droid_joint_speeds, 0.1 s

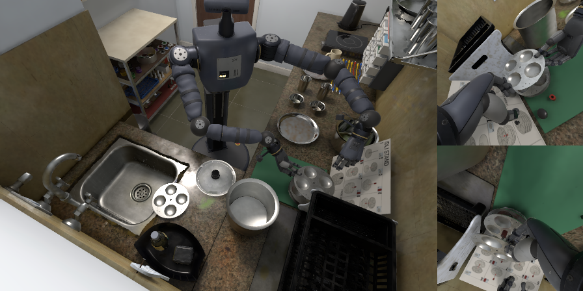R joints 61 0 -85 70 18 -42 -123, 647 189 139, 80 59 6, 3 5 -100, 0, tips 15 42 123, 21 53 125, 4 55 123, -13 55 121, -29 51 109. L joints 83 52 -85 61 111 -59 -44, 658 361 194, 0 0 -100, -70 71 0, 34, tips 15 -22 124, 24 -71 125, 6 -72 125, -10 -40 66, -22 -39 60. Torso joints 769. Base. Camera 1012 -303 1028, -56 16 -81, 26 96 1

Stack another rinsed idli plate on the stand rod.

[-0.04, -0.04, -0.02, -0.09, -0.05, 0.06, 0.02, 1.00, 0.000, 0.000, 0.000, 0.000, 0.000, 0.000, 0.000, 0.000, 0.000, 0.000, 0.000, 0.000, 0.000, 0.000, 0.000, 0.00, 0.00, 0.00, 0.00, 0.00, 0.00, 0.00, 0.64, 0.000, 0.000, 0.000, 0.000, 0.000, 0.000, 0.000, 0.000, 0.000, 0.000, 0.000, 0.000, 0.000, 0.000, 0.000, 0.000, 0.000, 0.000, 0.00]
